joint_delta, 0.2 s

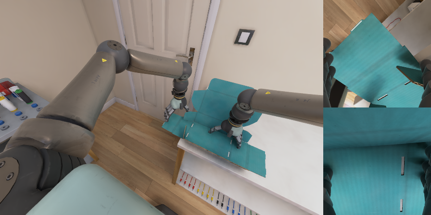R joints 106 11 -126 82 -58 12 -107, 615 -82 819, 13 -3 -99, -2 -100 2, 126, tips 0 -76 144, 23 74 147, 0 74 147, -23 74 146. L joints 105 27 -122 80 -66 17 -84, 616 206 843, 1 -2 -100, 67 -74 2, 126, tips 0 74 145, 23 -72 147, 0 -72 147, -23 -72 147. Torso joints 660. Base. Head 29 43. Camera 126 42 1392, 63 36 -69, 49 -87 0

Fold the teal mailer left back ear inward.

R493494494497502494498491t500506503i500500500m500500500r500489504 L517510522586487481566500t500500500i500500500m500500500r500500500 T499
